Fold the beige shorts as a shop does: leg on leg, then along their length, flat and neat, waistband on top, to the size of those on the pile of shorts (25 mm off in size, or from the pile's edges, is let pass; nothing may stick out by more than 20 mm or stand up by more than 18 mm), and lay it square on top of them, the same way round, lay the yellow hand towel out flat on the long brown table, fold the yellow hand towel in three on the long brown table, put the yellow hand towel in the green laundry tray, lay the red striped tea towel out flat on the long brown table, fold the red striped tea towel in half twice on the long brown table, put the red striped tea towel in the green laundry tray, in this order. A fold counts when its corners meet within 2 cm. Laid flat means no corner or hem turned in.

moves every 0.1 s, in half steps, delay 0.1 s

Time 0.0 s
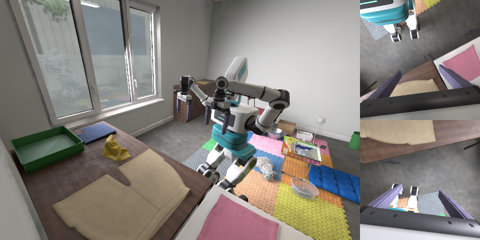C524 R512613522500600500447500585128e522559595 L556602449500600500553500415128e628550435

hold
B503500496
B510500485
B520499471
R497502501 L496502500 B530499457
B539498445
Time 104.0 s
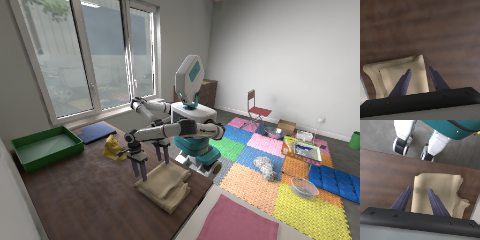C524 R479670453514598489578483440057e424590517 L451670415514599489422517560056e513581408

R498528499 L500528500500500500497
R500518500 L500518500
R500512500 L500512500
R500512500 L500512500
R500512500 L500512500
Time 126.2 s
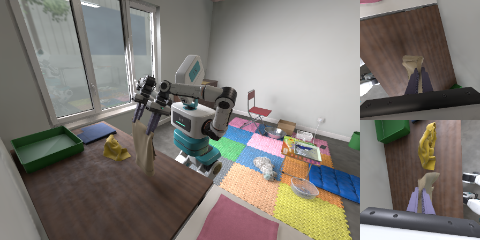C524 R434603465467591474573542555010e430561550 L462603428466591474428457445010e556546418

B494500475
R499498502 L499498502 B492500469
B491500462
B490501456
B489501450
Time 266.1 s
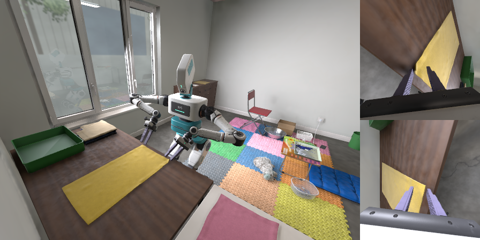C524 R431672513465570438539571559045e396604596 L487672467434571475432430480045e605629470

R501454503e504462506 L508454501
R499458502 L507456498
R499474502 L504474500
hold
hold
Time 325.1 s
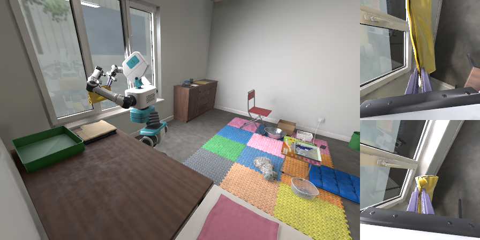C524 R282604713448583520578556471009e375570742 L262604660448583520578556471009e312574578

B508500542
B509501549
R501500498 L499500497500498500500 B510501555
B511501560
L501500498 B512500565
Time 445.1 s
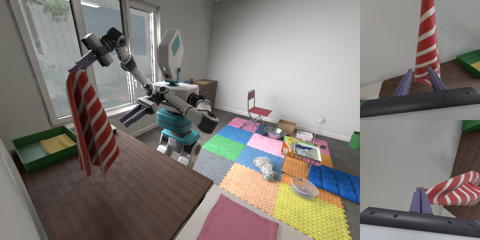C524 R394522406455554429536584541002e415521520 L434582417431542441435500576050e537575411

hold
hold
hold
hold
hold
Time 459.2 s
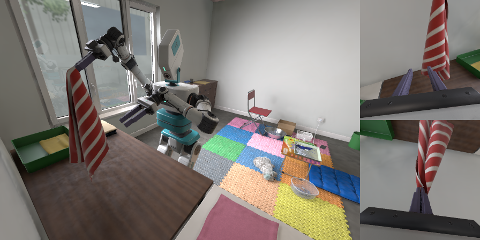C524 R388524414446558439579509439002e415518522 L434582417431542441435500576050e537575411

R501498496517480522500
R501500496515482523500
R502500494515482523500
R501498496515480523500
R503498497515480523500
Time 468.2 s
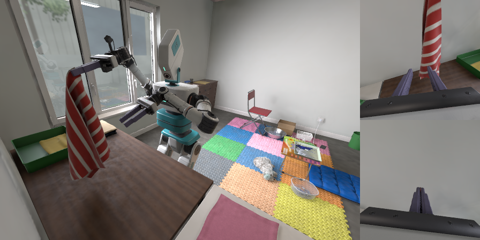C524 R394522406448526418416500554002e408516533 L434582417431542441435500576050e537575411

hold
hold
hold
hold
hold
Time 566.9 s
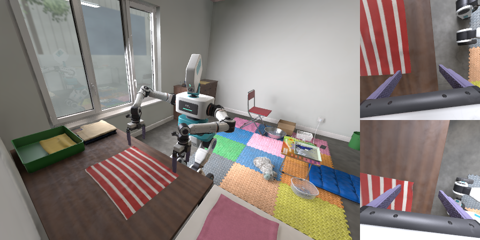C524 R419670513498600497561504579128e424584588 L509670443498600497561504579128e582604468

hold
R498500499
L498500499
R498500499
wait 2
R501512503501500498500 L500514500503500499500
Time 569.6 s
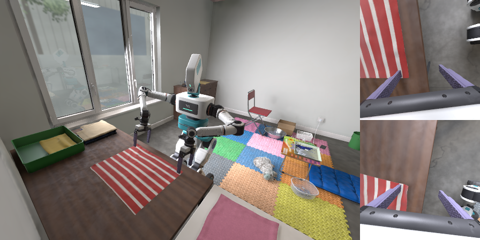C524 R426682522486597482559523577128e417589602 L516682452487598482560522577128e599609469

R512512518490500509500e493510523 L513512516490500509500
R511514515490500509500e495508519 L513512516490500509500
R511512515491500507500 L513512516491500507500
R511512517491500507500 L511512515489500506500
R511512515488500508500e494520517 L511512515488500508500
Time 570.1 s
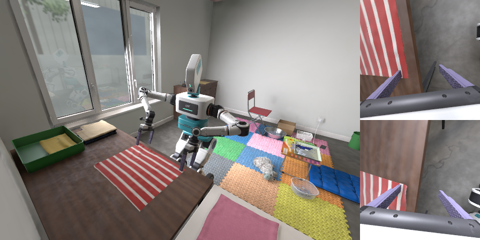C524 R429684526478593471557537574128e415591608 L519685456478593471557536574128e608612472

R511514515488500508500e491530518 L513512516490500509500
R511512515490500509500e492530516 L513512516490500509500
R509512514490500509500 L512512513489500506500
R509512514491500507500 L512512513489500506500
R509512514491500507500 L512510513491500507500
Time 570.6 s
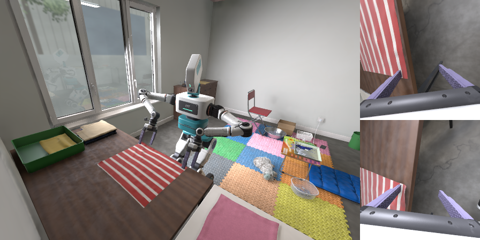C524 R431687529469586460552551569128e413598613 L522687460469586460553550568128e615614474

R510510513492500505500 L510510513493500506500
R510510513493500506500 L508510512492500505500
R508510512493500506500 L510510513492500505500
R508510514492500505500e498530510 L511510511493500506500
R508510514492502505500e498538510 L509508510493500506500
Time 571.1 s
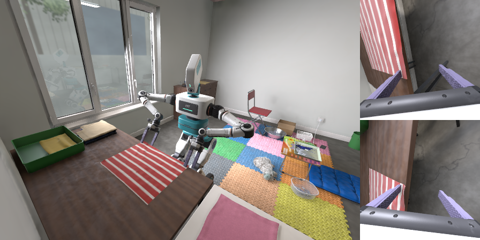C524 R434688532463579452548561563128e412603615 L524688464463579452549561563128e620617477

L506506507e501500503
hold
L501504498
hold
hold
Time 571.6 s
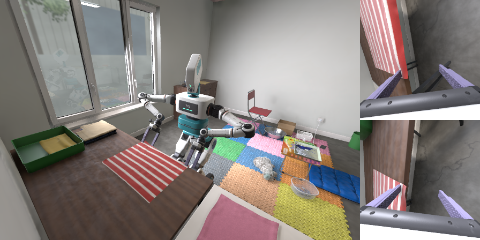C524 R435689534461576448547565560128e412607616 L526689466460576449547565560128e621618478

hold
R490496487503500499486 L491496486501500498486
R480490475503500499471 L480488473501500498471
R476484467 L474482466
R475480469500500500460 L475482469500500500471
R477482470500500500480 L476484467
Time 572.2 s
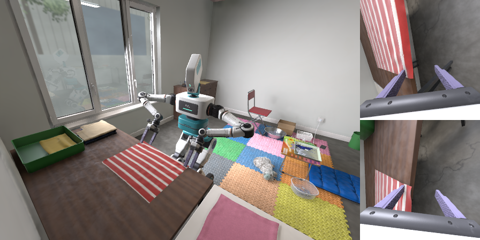C524 R431686529461576449547564561094e412605615 L522686460460576449547565560089e619617476

R479486472500500500485 L477486470500500500487
R486486480 L486486482500500500500
R492490493500500500487 L495490492500500500487
R497492497 L498490495
R497492497500500500487 L497492497500500500486
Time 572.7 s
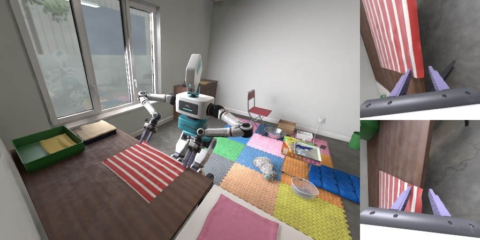C524 R427683524461576449547564561058e412603614 L518683455461577449547564561058e616615475

R497492497 L499492497
R498492499500500500492 L499492497500500500492
R500494500 L500494500
R503496503500500500492 L503496503500498500492
R504496506 L503496503
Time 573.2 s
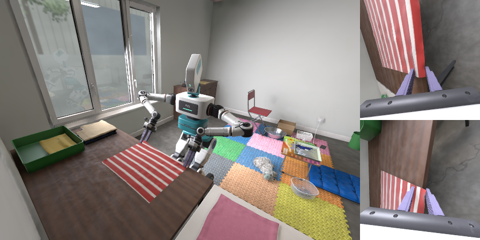C524 R426681523461576449547564561029e412602615 L517681455461577449547564561028e616615475

R502494505500500500491 L503494503500500500492
R503496503 L504494506
R503496503500500500492 L504496506500500500492
R503496503 L503496503
R503496503 L501496503
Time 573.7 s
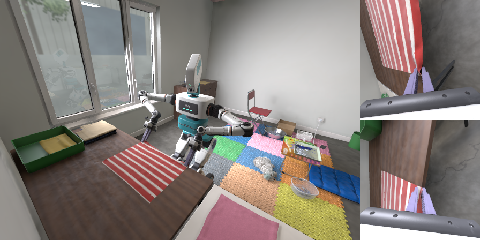C524 R427679525461576449547564561012e412601616 L518679456461577449547564561013e617614475

L501498503
hold
L500500500
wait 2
R502498501500500500503 L500498500500500500497
R501498503500500500497 L501498503
R501498503
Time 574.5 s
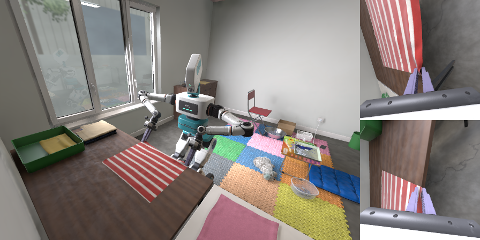C524 R428679525461576449547564561012e412601616 L519679456461577449547564561013e618614475

R501498503 L501498503
L503498503
R502498501 L504498501500500500497
R501498503 L502498501
R501498503500500500497 L501498503500500500497
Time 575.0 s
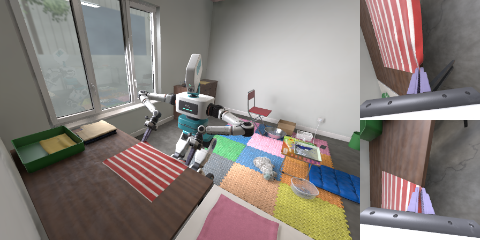C524 R428678526461576449547564561009e412601617 L519678457461577449547564561003e618614476

hold
R501504503500500500497
hold
R501508503503500499500
L500502500500500500507
hold
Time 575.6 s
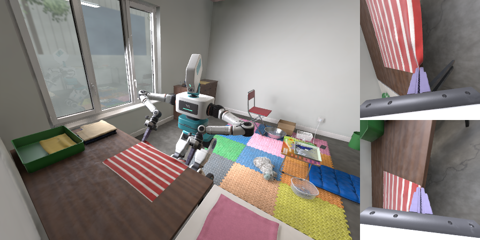C524 R428677526460576448546566560002e412601617 L520678457461577449547564561002e618614476

R501506503503500497507 L501498498501500498500
R499498502509500493500 L500490496507500494500
R497488501514500491500e507468494 L497480497512500492500
R496480499515500489500e507466494 L499476497515500489500e486474492
R499474497515500489500 L499476497515500489500
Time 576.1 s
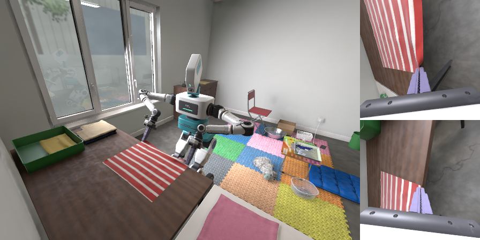C524 R428676526463580452549560563002e413598617 L519676457464580453549560564002e617612475

R498476495516500487500 L497478497515500489500
R496480494518500488500 L496480494516500487500
R494478493518500488500 L496478494518500486500
R494478493518500488500 L496478494518500486500
R495478492516500487500 L496480494516500487500
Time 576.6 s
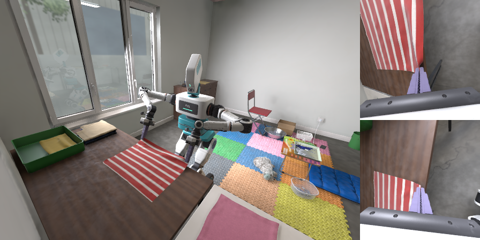C524 R427670525474590466555543572002e414591614 L519670456474590466555543572002e611607473

R494480493516500487500 L496480494516500487500
R494480493518500488500 L496478494518500488500
R494480493518500488500 L496478494518500488500
R495478492518500488500 L496480494516500487500
R494480493515500489500 L495482496516500487500
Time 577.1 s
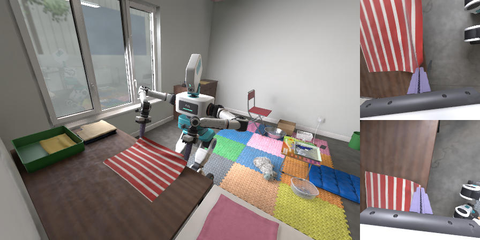C524 R426664522486597481559524577002e416588607 L517664454486597482559523577002e602603470

R497490497509500493500 L497488497
hold
R500500500
hold
hold
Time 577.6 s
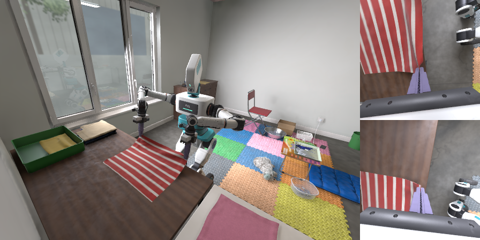C524 R425661522491599489560514579002e417587603 L517661453491599489560514578002e597601469

B501500500
B508500500
B520500500
L499502497503500499500 B533500500
B545500501
B553500501
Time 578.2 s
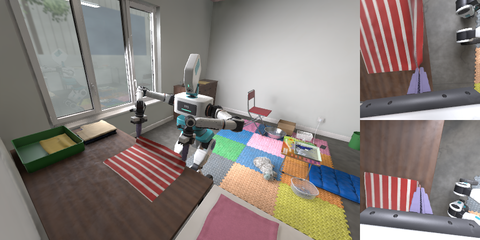C524 R420661515491599488560515578002e412587597 L512661447491599489560514578002e592601463

B558500500
B560500500
B559500501
B554500501
B545500500
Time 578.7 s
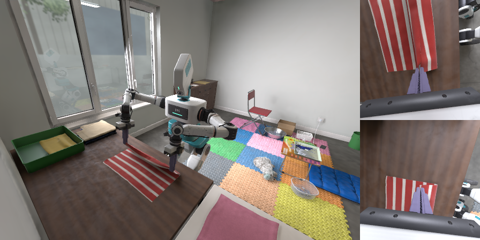C524 R399661487491599489560514579002e389587566 L491661419492599490560513579002e569601434

B534500500
R501498503500500500500 B521500500
B508500500
L501498503
hold
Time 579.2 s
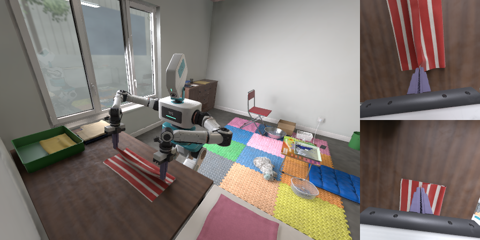C524 R391661477492599489560514579002e383587558 L483661409492599490560513579002e563601425

hold
hold
hold
hold
R496504494503500497500 L498504495503500497500
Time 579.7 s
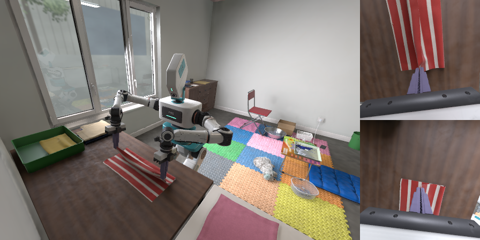C524 R391661477491599489560514579002e383587559 L483661409491599489560514579002e563601426

R494508489507500494500 L493508491507500494500
R492510488508500495500 L492510488508500495500
R492508488508500495500 L492510488507500494500
R492508488508500495500 L494510489507500494500
R492510488507500494500 L494510489507500494500
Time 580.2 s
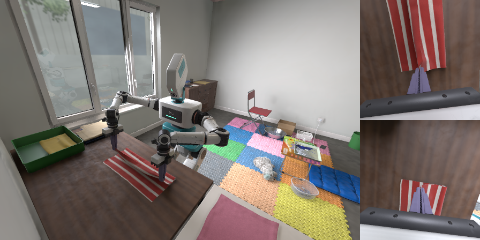C524 R389663475496600495561507579002e384589553 L482663407496600495561507579002e558602425

R492510486507500494500 L494508487507500494500
R492508488508500495500 L492508488507500494500
R492508486508500495500 L492510488507500494500
R492510488506500496500 L492510486507500494500
R492510488506500496500 L492510488506500496500
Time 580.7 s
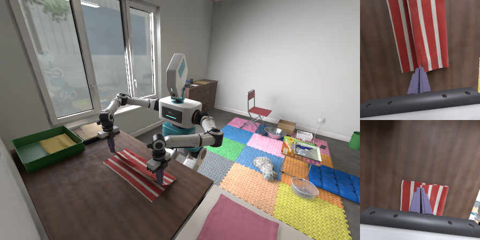C524 R387666471502600503561497579002e386592545 L480666404502600502561497579002e550602424

R493512491506500496500 L493510491506500496500
R493512491505500498500 L493510491506500496500
R492510488503500497500 L491510490503500497500
R491510490506500496500 L494512489503500497500
R493512491506500496500 L494512489504500495500
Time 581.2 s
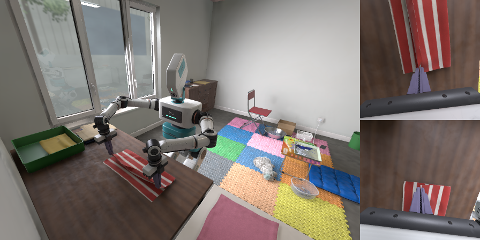C524 R385669468506600507560491579002e389595538 L477668401506600508561490579002e543604425

R494512489505500498500 L491512490506500496500
R491512490503500497500 L491512490504500495500
R491510490503500497500 L494512489503500497500
R493512491505500498500 L494510489503500497500
R494512489505500498500 L493512491503500497500
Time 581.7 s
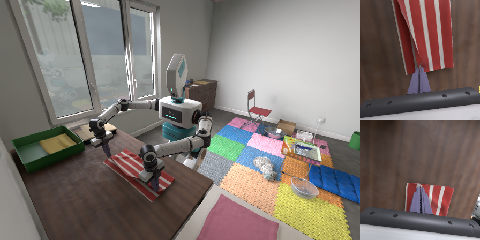C524 R383672466510599512560484579002e393599531 L475672398510599512560484578002e535606426

R493512491503500497500 L493512491503500497500
R493512491503500497500 L493512491503500497500
R492512488503500499500 L491512490503500497500
R491512490504500500500 L491512490503500497500
R492510493504500500500 L493510491503500497500
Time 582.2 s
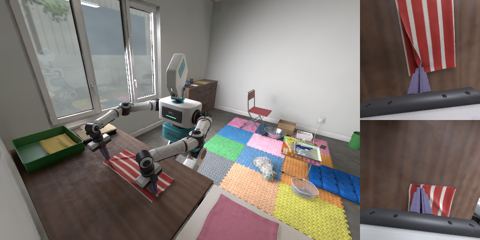C524 R381675463513598516559480578002e398604523 L473675395512598516560480578002e526608428

R498508495503500499500 L498506495
hold
L501500498
hold
hold
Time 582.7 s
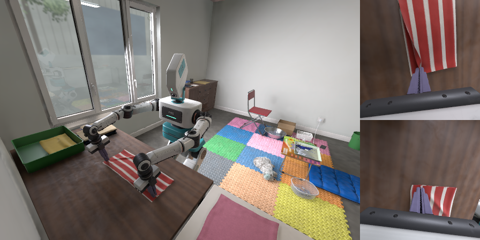C524 R380676462513597518559478577002e403607517 L472676394514597518559478577002e521609430

hold
hold
L499500502
L501500503
hold
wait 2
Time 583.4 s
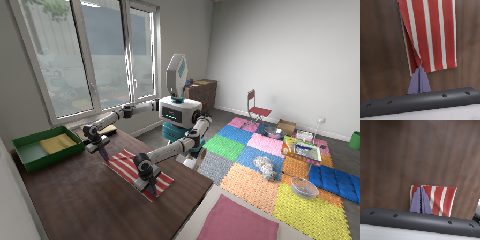C524 R380676462513597518559478577002e403607517 L473676394514597518559478577002e522609429

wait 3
R498502499500500500490 L497502497500500500490
R499502497500500500510 L496502494500500500510
R497502497497500501507 L496500494497500501507
R495500496495500502516 L496498494497500503516
R494500493494500504500 L496496494494500504500
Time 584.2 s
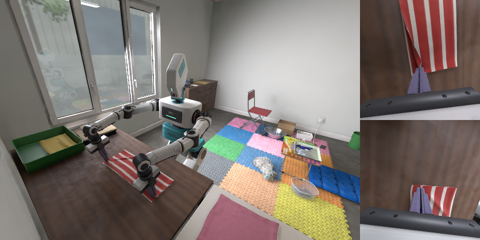C524 R380676462513598517559478578002e403607518 L472677393513598517559478578008e521609430

R496500494493500506525 L496498494493500506515
R498496495493500506500 L496498494493500506500
R495496496494500504509 L495498496494500504508
R496498494495500502500 L495498496494500504500
R496498494494500504509 L498500495496500505510
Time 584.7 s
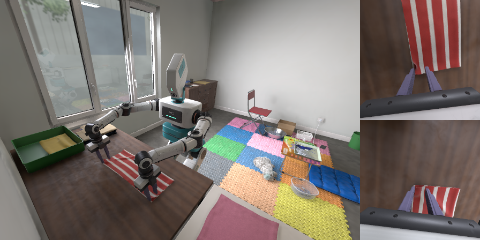C524 R378676460509599512560485579036e398604523 L471676392509599511560486578035e526608428

R498496495494500504500 L496498494496500505500
R497496497494500504500 L495496496494500504500
R497492497494500504500 L497490497494500504500
R498484499495500502504 L499484497497500503503
R499480497497500503500 L498480499497500503500
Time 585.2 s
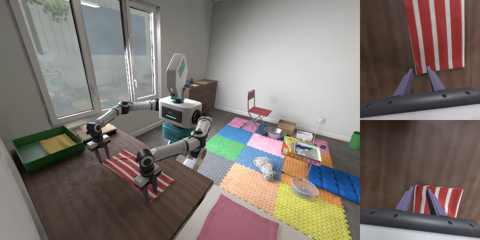C524 R377675459505600506561492579045e395601527 L470675391505600506561492579045e530607427

R498480499497500503500 L500480500497500503500
R500482500497500503500 L501482498497500503500
R500480500497500503504 L500480500497500503504
R504472506495500502500 L504472506495500502500
R510464513494500504500 L510464513494500504500
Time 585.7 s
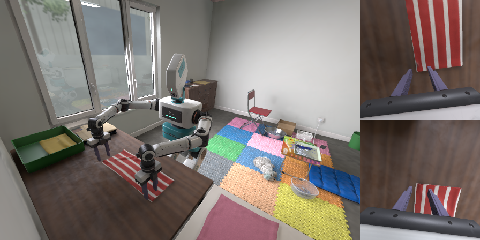C524 R377669459502600503561497579053e393598530 L470669391502600503561497579052e533604426

R511460515494500504500 L512460518494500504500
R513460516494500504505 L513460516494500504505
R511460517494500504500e491464535 L511462515496500505500
R511460517494500504500e492468531 L511460515496500505500
R513460516495500502500 L513462516494500504500
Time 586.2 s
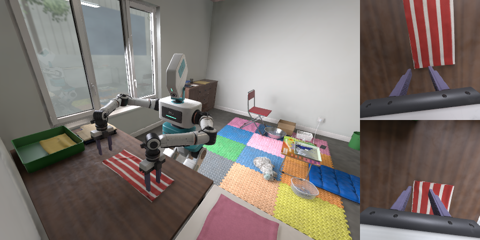C524 R380659463497600497561504579058e389589540 L473659394498600497561504579057e543600425

R511466515495500502500 L511464515494500504500
R507478509 L507478509
R504492501500500500503 L501492503500500500503
R501500498
R500502500500500500500
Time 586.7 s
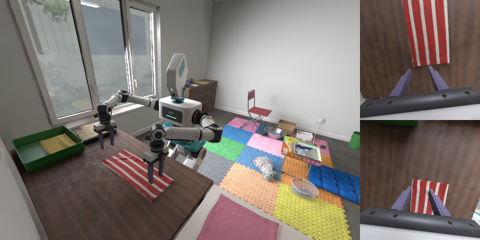C524 R383651466495600493561509579058e388585545 L475651397495600493561509579057e549597425

hold
hold
hold
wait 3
R502500501
hold
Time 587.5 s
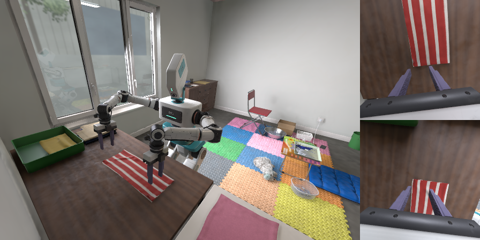C524 R383652466495600493561509579061e388585546 L475652397495600493561509579060e549597425

hold
hold
R514520503504498501516 L503520514503500499517
R528540506506498500533 L504542527503500497533
R532550506506498500500 L504550529503500497500
R531548508506496500540 L503548531505500498540
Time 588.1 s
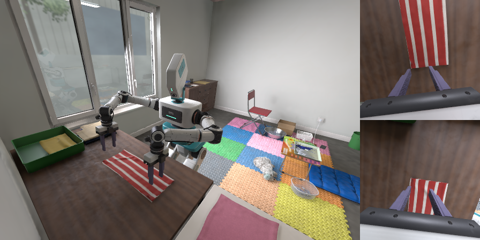C524 R386656466495600495560507580061e388586545 L475656400496600494561507579060e550599425

R531548508508496501531 L505548532505500498540e507512498
R531548508509498499527 L505548532506500496540
R533548509507498498500 L503546531506500496526
R529546507506496500500 L503546531
R518536505 L504536519503500499500
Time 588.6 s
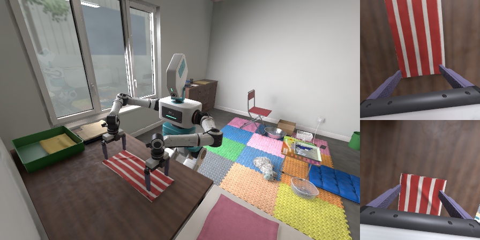C524 R394669468495600502558501582128e388591541 L476669409499600499561501579128e550603424

R506524502 L500526504
R499522502e501502498 L500520500
R500520500 L500518500
R501510498 L500512500
hold
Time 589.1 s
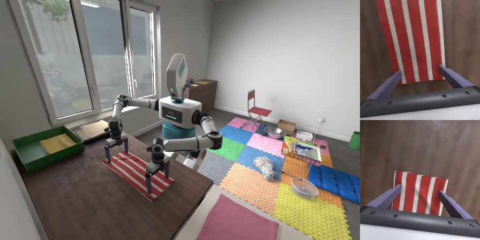C524 R397677469494600504557500583128e389593539 L477677411500600500561500579128e551606424

hold
hold
R500502500 L500502500
R500504500 L500504500
R500506500 L500506500
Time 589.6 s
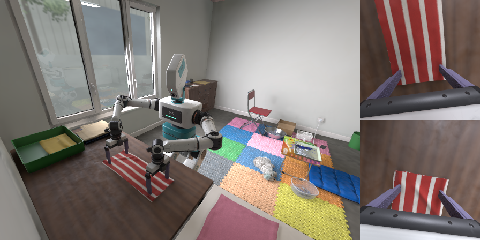C524 R397678469494600504557500582128e389593539 L477678411500600500561500579128e551607424

R500506500 L500506500
L500504500
R500504500
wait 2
R497504497500498500500 L503502503500498500500
R494504493500494500500 L503502508500494500500
R491504490500492500500 L506502511500492500500
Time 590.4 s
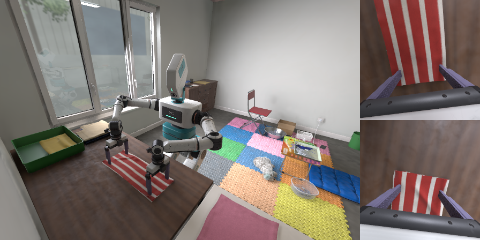C524 R397678469494600503556500583128e389594539 L477679412500600500560500580128e551607424

R488504487500490500500 L508502514500490500500
R487504484502488501500 L508502518500488500500
R486504482502486501500 L509502521501486498500
R486504482500486500500 L510502523501486498500
R484504481501486503500 L510502523500486500500
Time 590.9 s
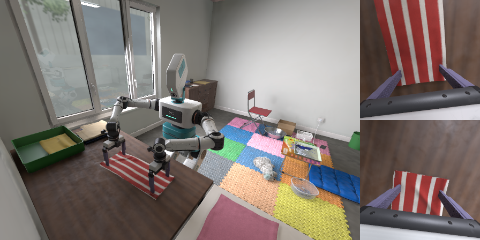C524 R393678465494600503548500588127e390595536 L479678416500600500552500585128e553607424

R483504478503484503500 L510502525500484500500
R483504476502484505500 L508502524502484501500
R483504476502484505500 L507502526502484501500
R485504477502484505500 L506502528500484500500
R485504477502484507500 L506502528500484500500
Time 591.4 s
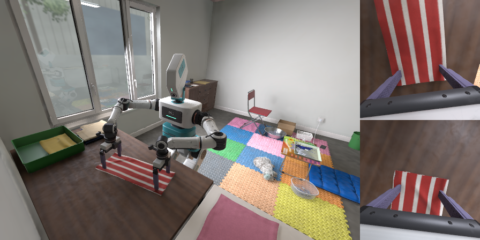C524 R389678459490599503535500594127e393597531 L481678423500600500539500592128e557607424

R483504476503484508500 L506502528500484500500
R484504475503484508500 L504502527500484500500
R487504473502482507500 L504502527501484498500
R489504474502482507500 L502502529501484498500
R489502474502484507500 L502502529500484500500e500494500
